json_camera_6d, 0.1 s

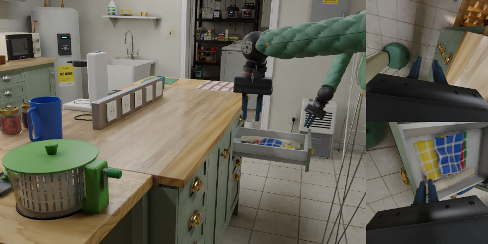R 729 21 2123, -41 86 30, -87 -46 15, 8. L 208 -18 1104, -2 96 28, -94 -11 32, 28. Base. Camera 1400, 2 -96 -28
{"right": {"position": [0.729, 0.021, 2.123], "rotation": [-0.267, 0.201, -0.943, -0.874, -0.463, 0.149], "gripper": 0.008}, "left": {"position": [0.208, -0.018, 1.104], "rotation": [-0.338, 0.259, -0.905, -0.941, -0.114, 0.319], "gripper": 0.028}, "base": [0.000, 0.000, 0.000]}

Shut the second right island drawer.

{"right": {"position": [0.769, 0.033, 2.115], "rotation": [-0.283, 0.226, -0.932, -0.863, -0.484, 0.145], "gripper": 0.009}, "left": {"position": [0.208, -0.018, 1.104], "rotation": [-0.338, 0.259, -0.905, -0.941, -0.114, 0.319], "gripper": 0.028}, "base": [0.000, 0.000, 0.000]}
